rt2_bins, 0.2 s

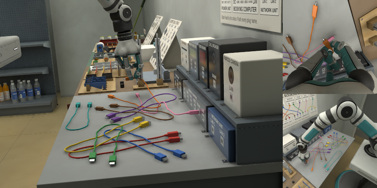R 564 328 90, 10 1 -100, 99 5 10, 30, tips 0 28 100, 12 -4 148, 12 16 147, -12 16 146, -12 -4 148. Base. Camera 524 -1233 379, 5 97 -23, 100 -6 -7

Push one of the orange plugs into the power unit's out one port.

0 135 132 133 121 122 189 207 128 128 128 128 128 128 128 128 128 128 128 128 128 128 128 128 128 128
